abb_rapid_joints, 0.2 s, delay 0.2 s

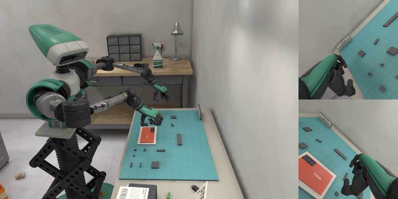R joints 109 47 -106 119 57 -66 74, 502 -95 127, 3 0 -100, 99 12 3, 25, tips 16 19 107, 16 74 108, 6 44 74, -10 40 66, -21 39 60. L joints 86 73 -87 105 69 -51 29, 545 309 84, 0 0 -100, -98 17 0, 25, tips 16 -19 106, 17 -74 107, 6 -44 74, -10 -41 66, -21 -39 59. Torso joints 261. Base. Camera 583 -1165 752, -8 91 -40, 100 6 -4
T_ROB_R: MoveAbsJ [109.2,47.4,-106.0,118.8,57.3,-65.6,74.2], vmax, fine, tool0;
T_ROB_R: g_MoveTo 24.6;
T_ROB_R: Set_thumb [16.1,19.5,106.6];
T_ROB_R: Set_index [16.3,74.3,107.7];
T_ROB_R: Set_middle [5.9,43.8,73.9];
T_ROB_R: Set_ring [-10.1,40.3,65.8];
T_ROB_R: Set_little [-21.5,39.2,59.5];
T_ROB_L: MoveAbsJ [86.5,73.0,-87.3,105.1,68.7,-50.8,29.1], vmax, fine, tool0;
T_ROB_L: g_MoveTo 24.7;
T_ROB_L: Set_thumb [16.4,-19.1,106.1];
T_ROB_L: Set_index [16.6,-74.1,107.5];
T_ROB_L: Set_middle [6.3,-43.5,74.3];
T_ROB_L: Set_ring [-9.9,-40.6,65.6];
T_ROB_L: Set_little [-21.0,-38.7,59.3];
Set_torso [261.0];
Set_base [0.0,0.0,0.0];

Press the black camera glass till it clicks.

T_ROB_R: MoveAbsJ [110.0,58.4,-106.9,118.9,62.2,-60.5,59.9], vmax, fine, tool0;
T_ROB_R: g_MoveTo 24.7;
T_ROB_R: Set_thumb [16.0,19.4,106.8];
T_ROB_R: Set_index [16.3,74.2,107.6];
T_ROB_R: Set_middle [5.9,43.8,74.1];
T_ROB_R: Set_ring [-10.2,40.9,65.0];
T_ROB_R: Set_little [-21.7,39.1,59.6];
T_ROB_L: MoveAbsJ [86.4,73.0,-87.3,105.1,68.7,-50.7,29.0], vmax, fine, tool0;
T_ROB_L: g_MoveTo 25.0;
T_ROB_L: Set_thumb [16.6,-19.2,105.9];
T_ROB_L: Set_index [16.6,-74.0,107.5];
T_ROB_L: Set_middle [6.3,-43.5,74.5];
T_ROB_L: Set_ring [-9.9,-40.7,65.7];
T_ROB_L: Set_little [-20.7,-38.6,59.2];
